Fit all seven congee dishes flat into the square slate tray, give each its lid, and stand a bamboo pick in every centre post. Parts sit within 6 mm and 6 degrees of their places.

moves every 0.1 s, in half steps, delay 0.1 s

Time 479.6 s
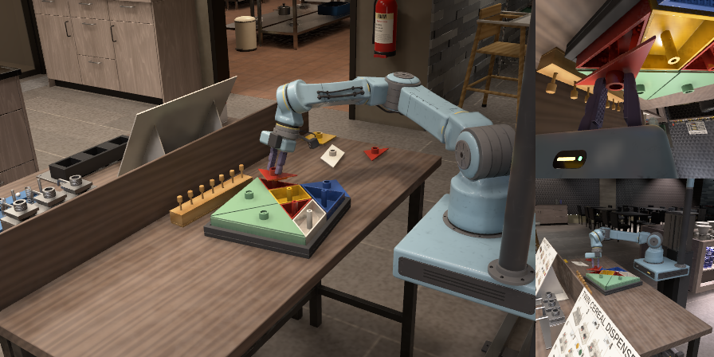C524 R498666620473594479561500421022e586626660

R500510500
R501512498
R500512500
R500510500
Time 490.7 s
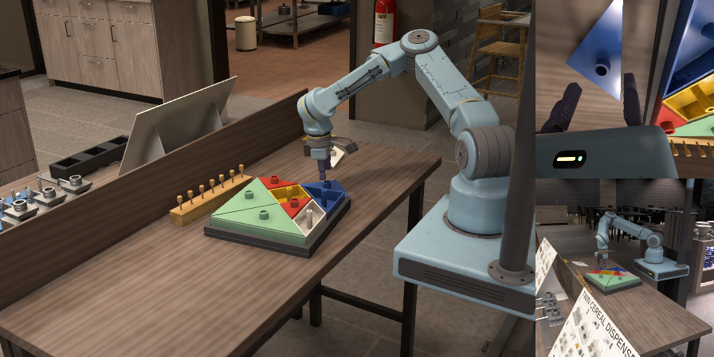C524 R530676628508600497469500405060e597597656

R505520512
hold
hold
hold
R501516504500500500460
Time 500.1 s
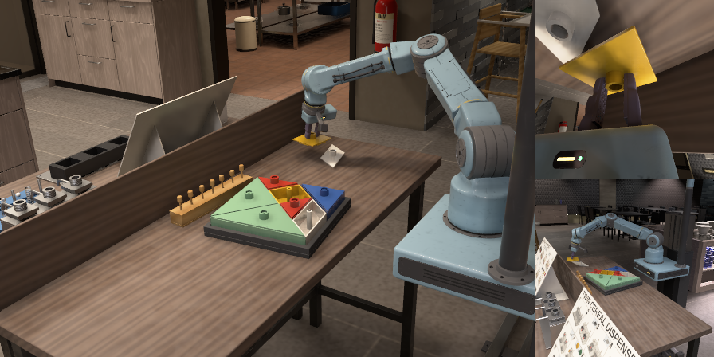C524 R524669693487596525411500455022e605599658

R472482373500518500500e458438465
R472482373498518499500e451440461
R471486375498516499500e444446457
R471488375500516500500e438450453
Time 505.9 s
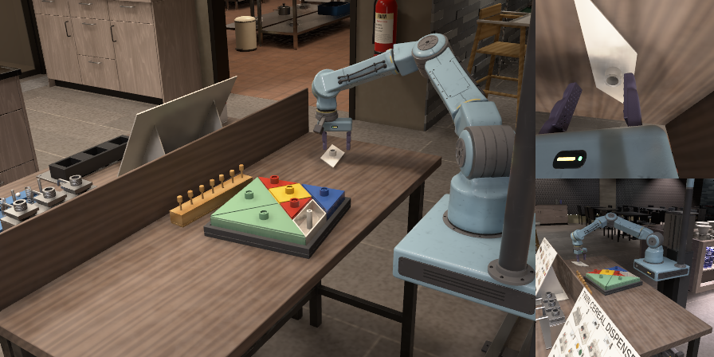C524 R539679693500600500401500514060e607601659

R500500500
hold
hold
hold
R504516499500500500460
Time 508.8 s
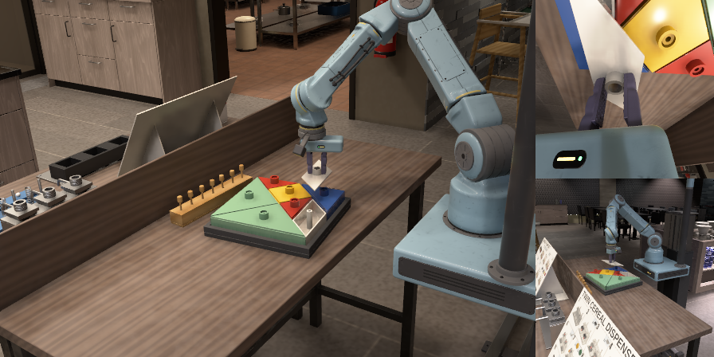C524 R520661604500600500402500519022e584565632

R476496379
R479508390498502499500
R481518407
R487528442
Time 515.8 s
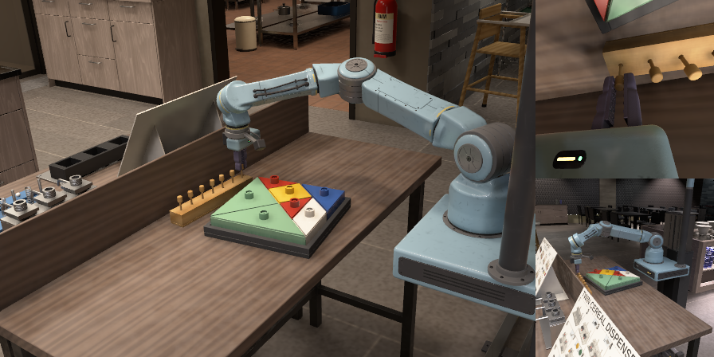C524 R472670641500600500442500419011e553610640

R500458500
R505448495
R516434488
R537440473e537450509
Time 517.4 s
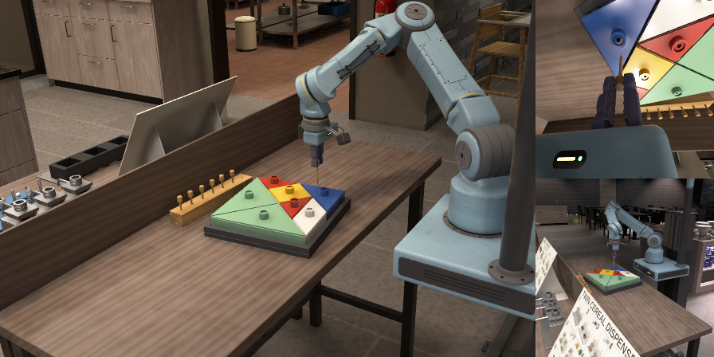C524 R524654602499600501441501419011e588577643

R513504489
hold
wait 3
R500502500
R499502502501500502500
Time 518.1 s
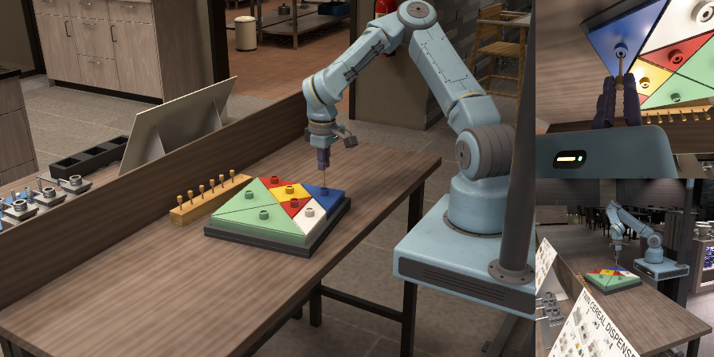C524 R527655600500600501441500419011e589576643

R499504502
R499508502
R500510500
R501510498
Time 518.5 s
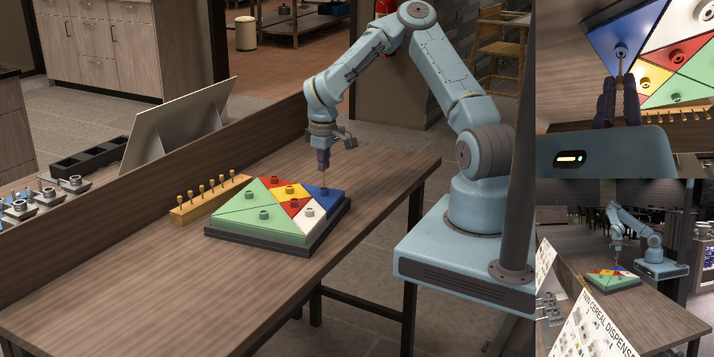C524 R527656600499600501441500419011e589576643

R501512498
R500512500
R499510502
R500512500
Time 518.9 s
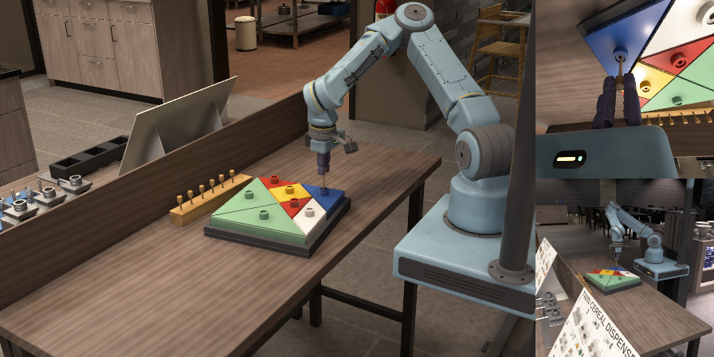C524 R527659600499600501441500419011e588578644

R500512500
R500510500
R500510500
R500512500
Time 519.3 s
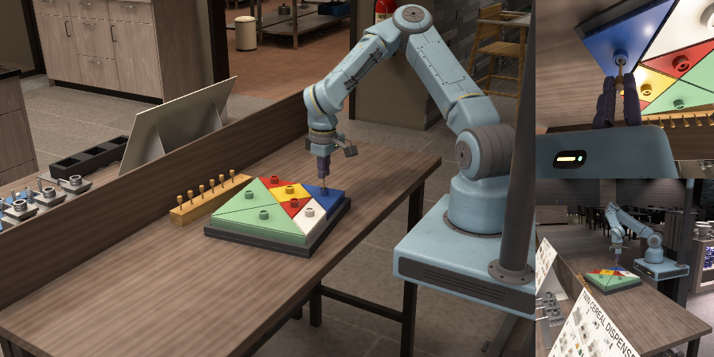C524 R527661600499600501441500419011e587579645

R500512500
R500510500
R500508500
R500506500
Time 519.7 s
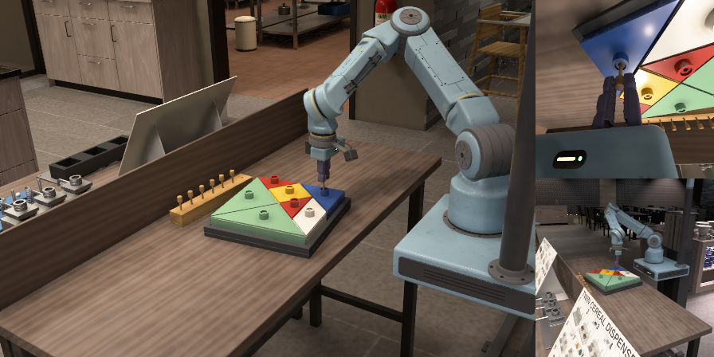C524 R527664600499600501441500419011e586581645

R500504500
hold
hold
R500498500500500500539
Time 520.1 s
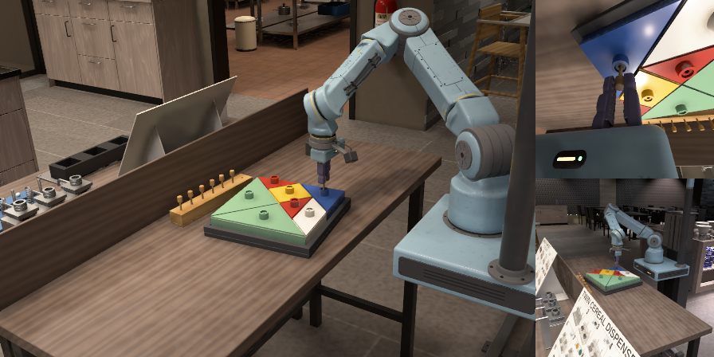C524 R527665600499600501441500419011e585581645

hold
R500496500
R498496499
R498496499
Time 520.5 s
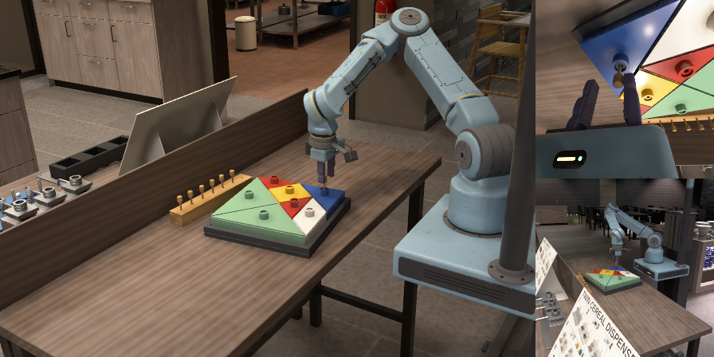C524 R527664600499600501441500419042e586581645

R499490498e502500501
R499470498
R493454504
R459464521
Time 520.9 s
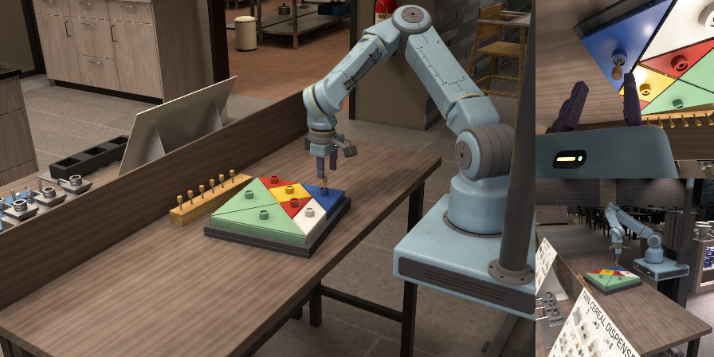C524 R526659600499600501441500419050e587579644

R420486540e462524502
R396506551e442546506
R391514554e433552502
R388520556500500500500e429554494
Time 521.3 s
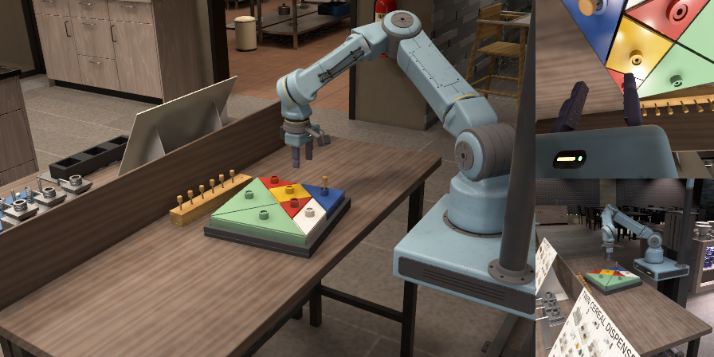C524 R508657609499600501441500419050e580582644

R386522557498500499500e424558489
R388524556e423560484
R391524554e419562477
R398526550e423560470
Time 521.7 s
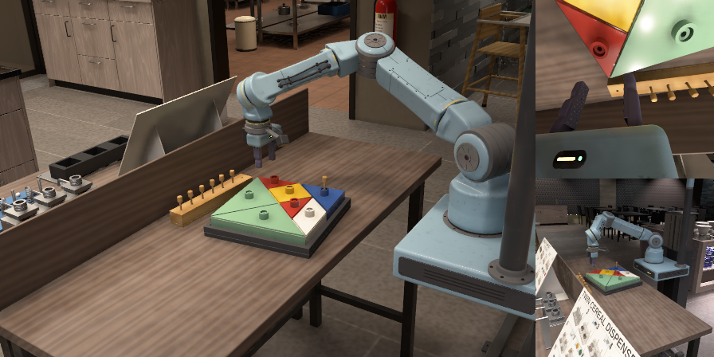C524 R484661622500600500442500419050e564595642

R410524545502500501500e427558465
R432522535
R457518521500502500500
R478510510
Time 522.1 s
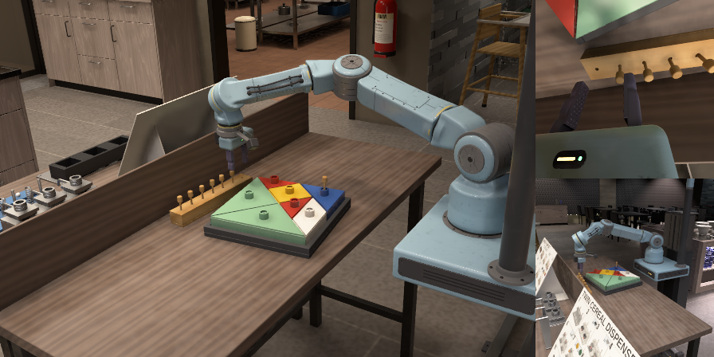C524 R467666631500600500442500419050e549607635

R493504504502500501500
hold
hold
R503518505500500500460
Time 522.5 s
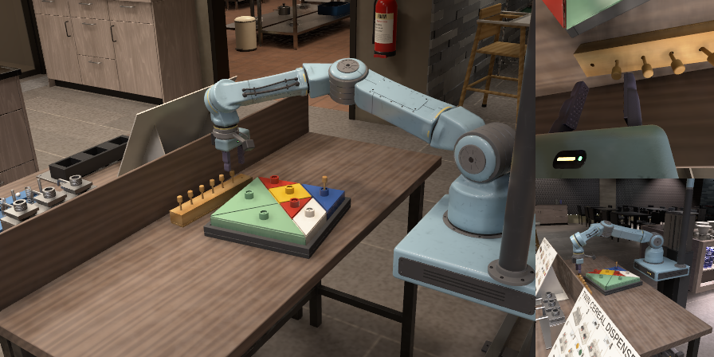C524 R465667632500600500442500419050e546609634

R504532507500500500460
R503528505500500500460
R502510501500500500460
R502500501
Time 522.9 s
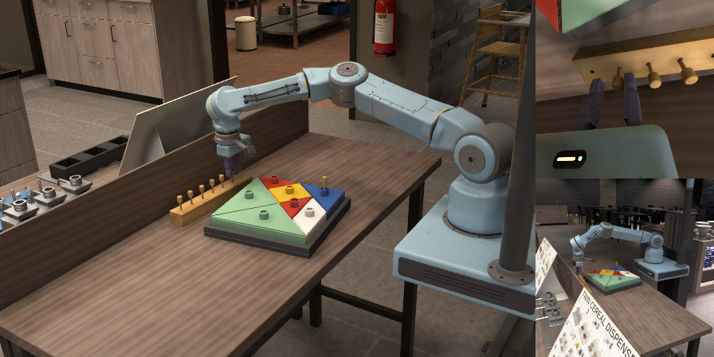C524 R466672633500600500442500419021e546611635

R499498502
R500496500
R500494500
R500486500
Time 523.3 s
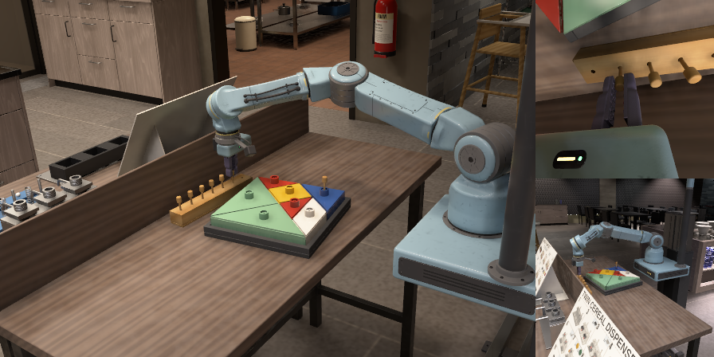C524 R466671633500600500442501419011e547611635

R500476500
R501464498
R502452499
R512440495
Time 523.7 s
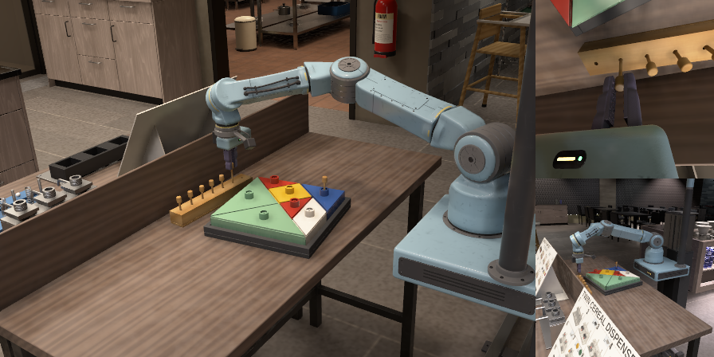C524 R466665633500600500441500419011e547608634

R527436491
R558454479498500499500
R585478470e571454541
R594494469497500497500
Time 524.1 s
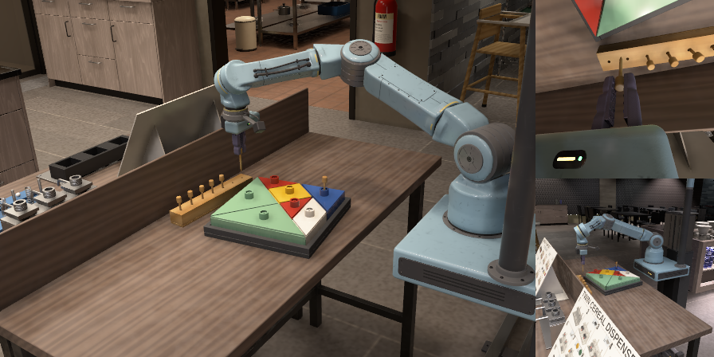C524 R475654629500600500441500419011e554598636

R590504469
R572508473
R553508482499500498500
R527508491
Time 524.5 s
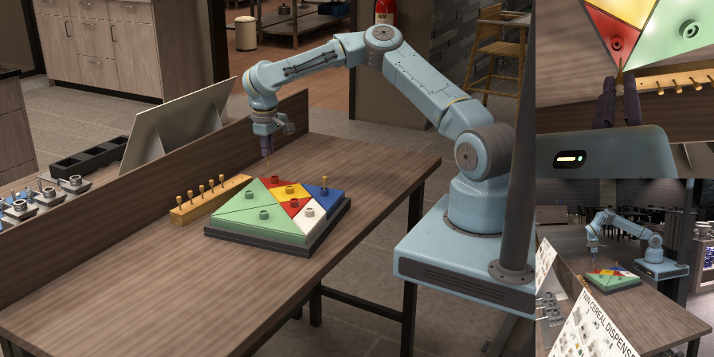C524 R493654623501600499441500419011e569590643

R509504496499500498500
hold
hold
hold
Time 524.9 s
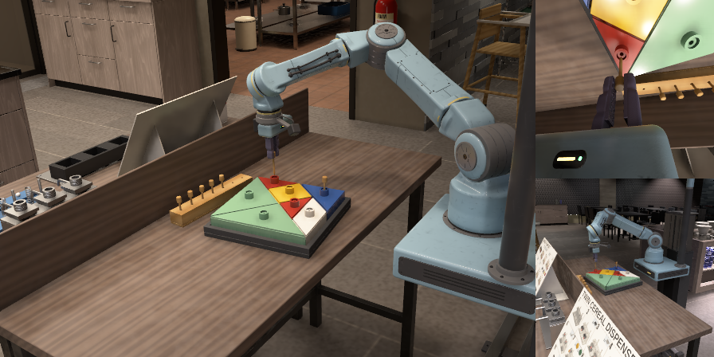C524 R495655622503600498441500419011e571589643

R500502500501500502500
R501502498501500504500
R501506498
R500510500
R500512500
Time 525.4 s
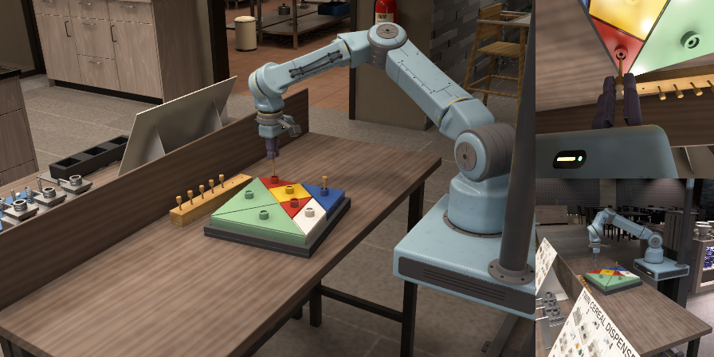C524 R495656622501600499441499419011e571589644

R500510500
R500510500
R500512500e498514506
R500512500
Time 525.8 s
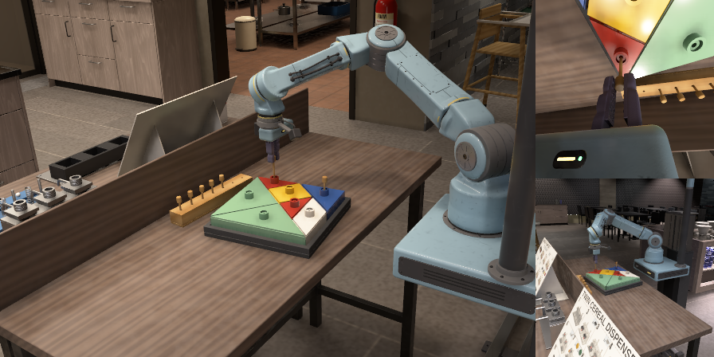C524 R495658622501600499441499419011e571591644

R500512500
R500510500
R500512500
R500512500
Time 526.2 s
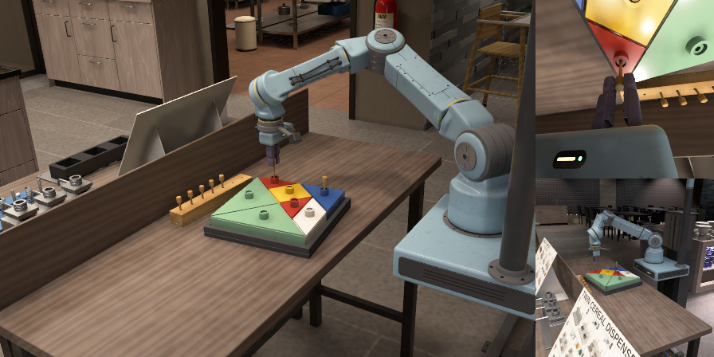C524 R495661622501600499441499419011e571593645

R500510500
R500510500
R500512500
R500510500
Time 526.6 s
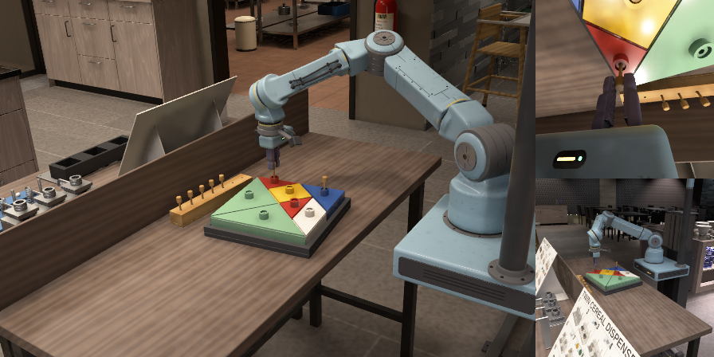C524 R495663622501600498441499419011e570595646

R500508500
hold
R500502500
hold
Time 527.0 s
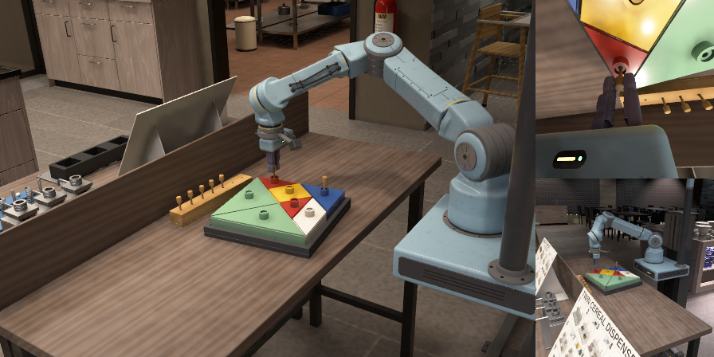C524 R495665622501600499441499419011e570596646

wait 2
R500498500500500500539
R500496500
hold
R498496499
R498496499
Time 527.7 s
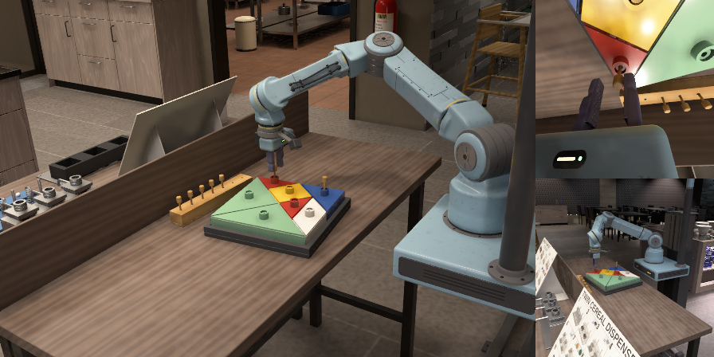C524 R495664622501600499441499419035e570595646

R499492498
R492480500
R479470500
R449482502
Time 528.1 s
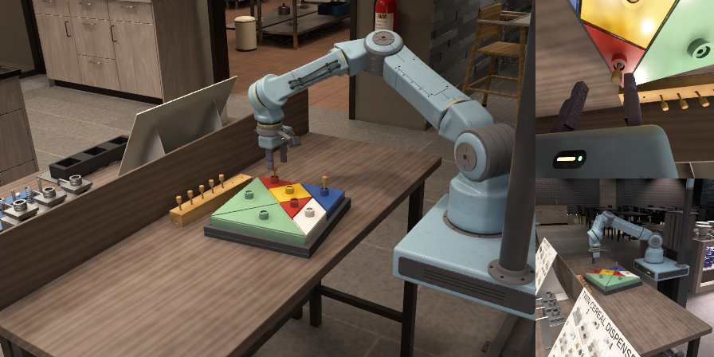C524 R494662621501600499441499419050e570594645

R420500504502500501500e435530471
R401516505
R396520506
R405524506
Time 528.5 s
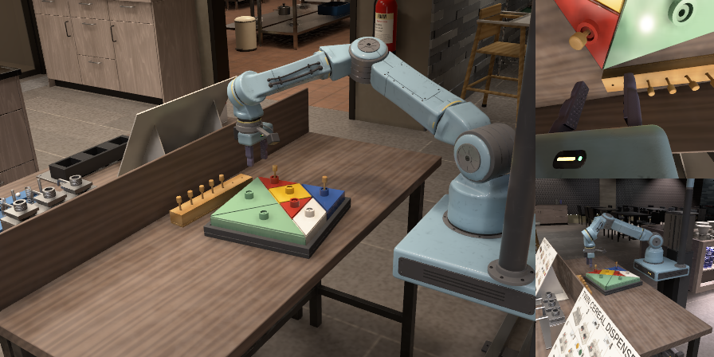C524 R479661623501600499441500419050e557599639

R419524506501500502500
R441522504
R462518502
R481510501502500501500
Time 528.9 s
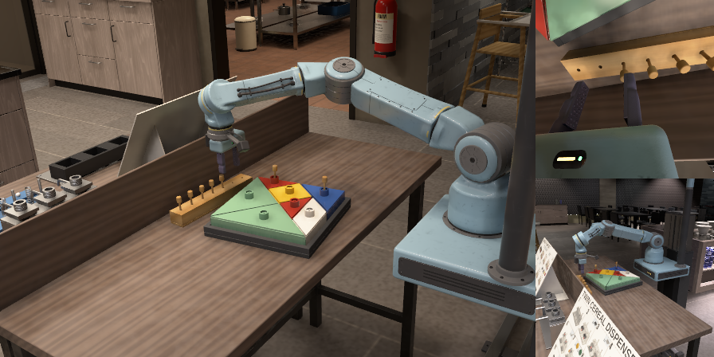C524 R461666624500600499442500419050e542608629

hold
hold
hold
R503518505500500500460
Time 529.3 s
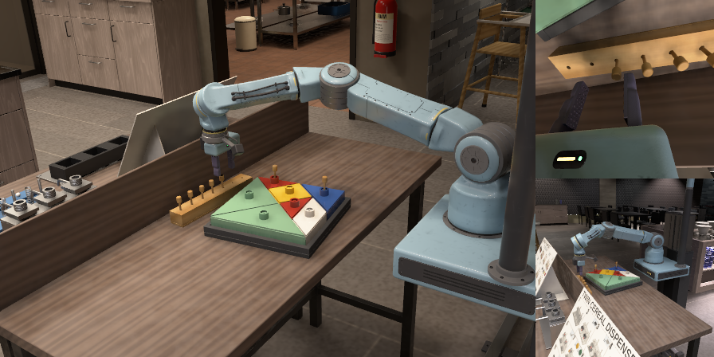C524 R459667624500600500442500419050e539610627

R504534507500500500460
R504528507500500500460
R501510502500500500460
R500500500500500500471
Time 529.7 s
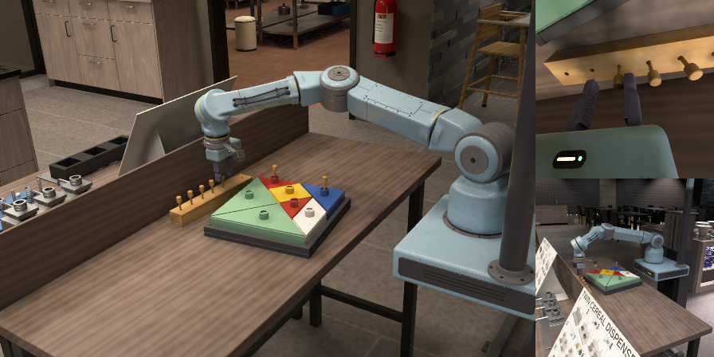C524 R459672625500600500442500419029e540612628

hold
R500498500
R500496500
R500486500
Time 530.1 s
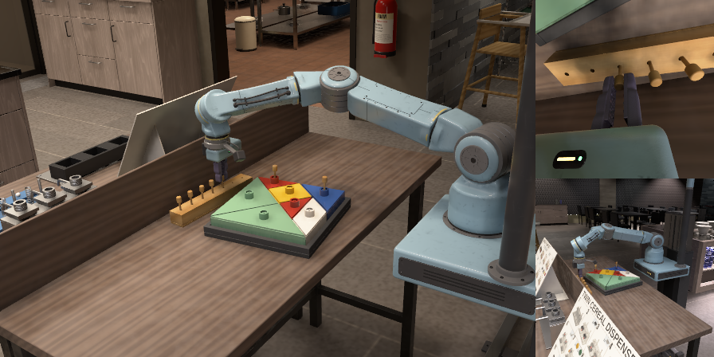C524 R459672625500600500442500419011e540612628

R501476498
R501462498
R502452499
R512436495
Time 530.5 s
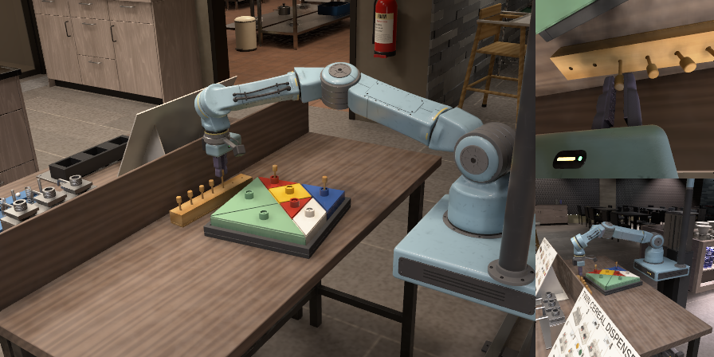C524 R460667625500600500442500419011e540609628

R526428491
R552448479e546450528
R576478468e564458545
R590496463e572458546
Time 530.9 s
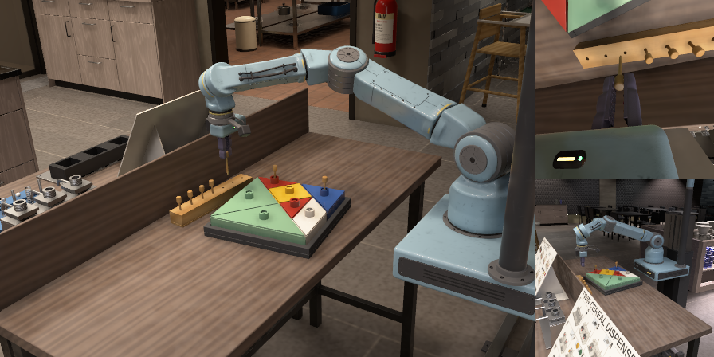C524 R466653622500600501442500419011e546599630

R601500458
R609502454
R606506455
R599510458e562468522
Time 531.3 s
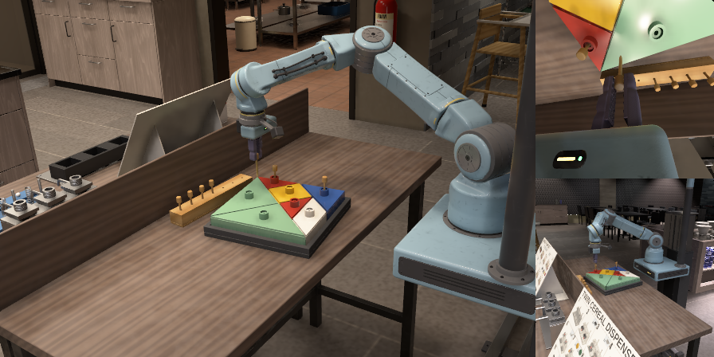C524 R487653613500600501441500419011e563589638

R578512468e547482518
R552512479e528490510
R524508488
R507502496
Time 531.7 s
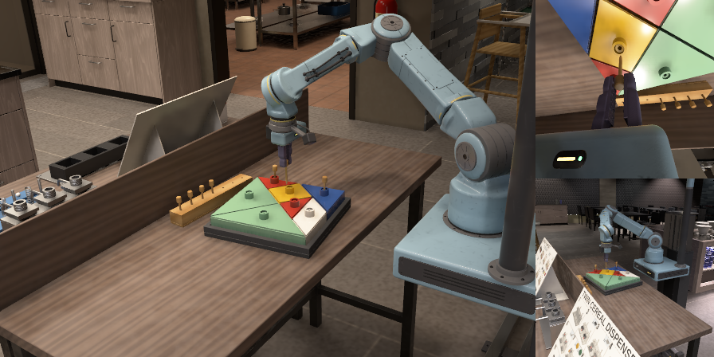C524 R504655606500600500441500419011e573583641

hold
hold
R500500500499500502500
R498500499501500504500
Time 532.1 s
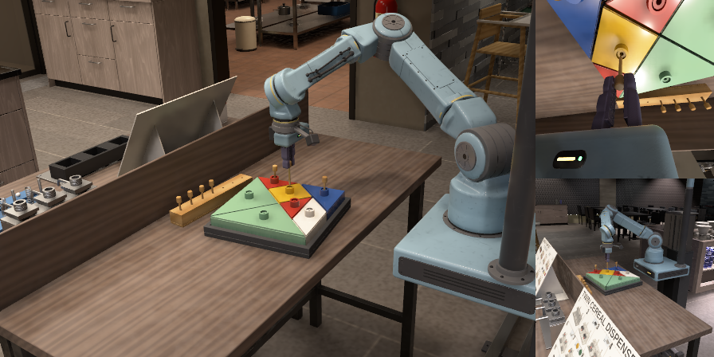C524 R505655605500600500442500419011e574583641

R500502500
R500506500
R499510502
R500512500
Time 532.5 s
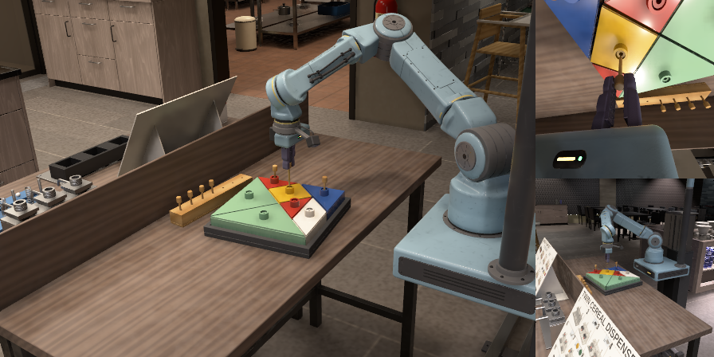C524 R505656605498600501441500419011e574583642

R500512500
R500512500
R500512500
R500510500
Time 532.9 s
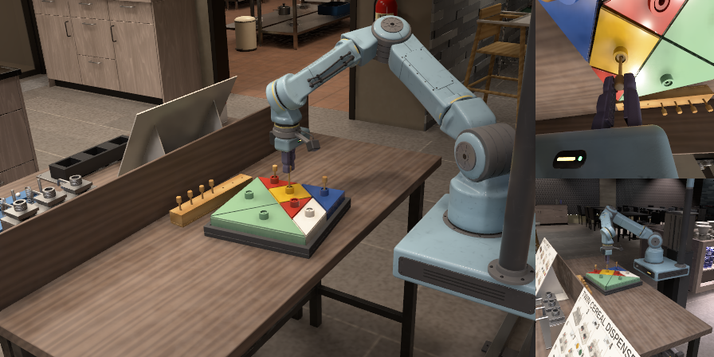C524 R505659605499600500441499419011e574585643

R500510500
R500512500
R500512500
R500512500
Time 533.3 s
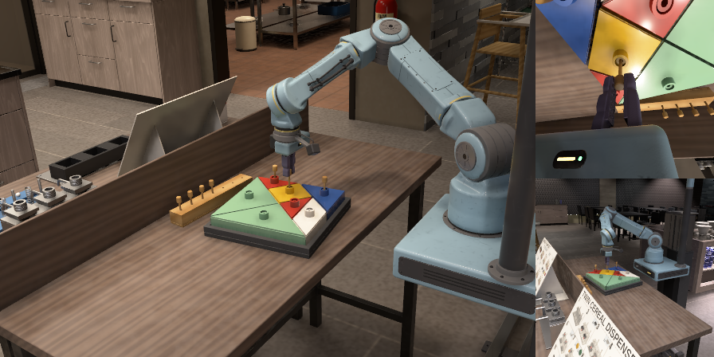C524 R505661605498600501442499419011e573586643

R500512500
R500510500
R500508500
R500508500
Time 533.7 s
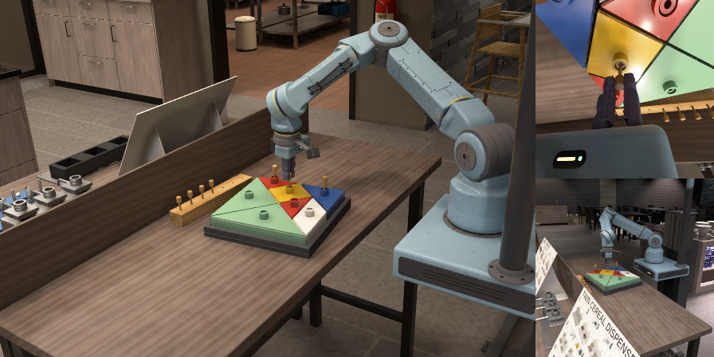C524 R505664605498600501442500419011e572588643

hold
hold
R500498500500500500539
hold
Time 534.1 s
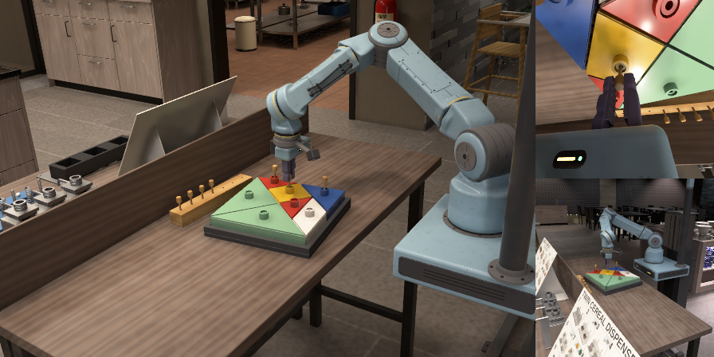C524 R505665605498600500442499419012e572588644

R500498500
R498496499
R498494499
R499490498
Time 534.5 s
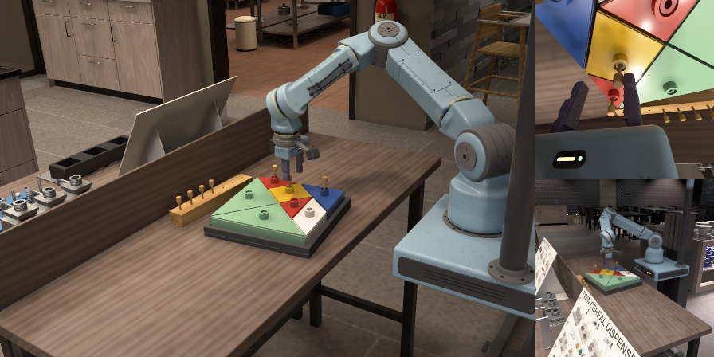C524 R504664605498600500442499419050e572588644

R501472498e507488496
R494456500
R455466510
R414486517501500502500
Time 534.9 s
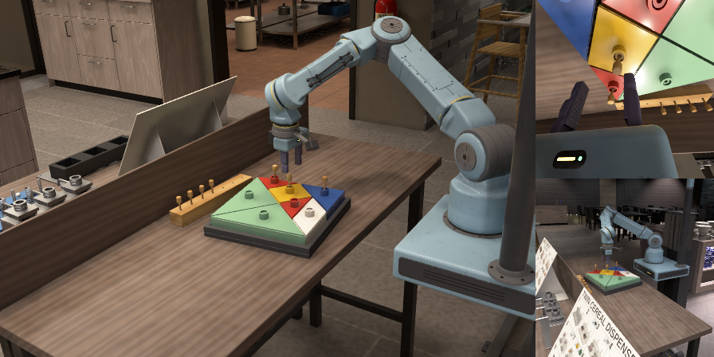C524 R503657605498600501442499419050e573585642

R390508521503500503500e426542477
R383518523503500503500
R379528524
R383530525503500503500
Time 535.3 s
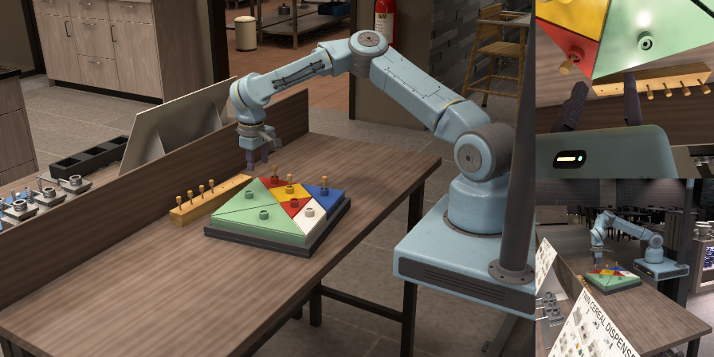C524 R479659611497600502442500419050e558592637

R391530523
R403530518503502505500
R430526513
R454520510
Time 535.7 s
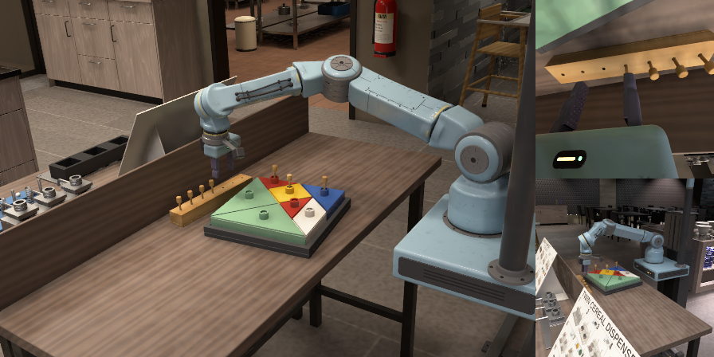C524 R457665615495600503442500419050e541605626

R477512506
R493504502502500501500
R499500502
hold
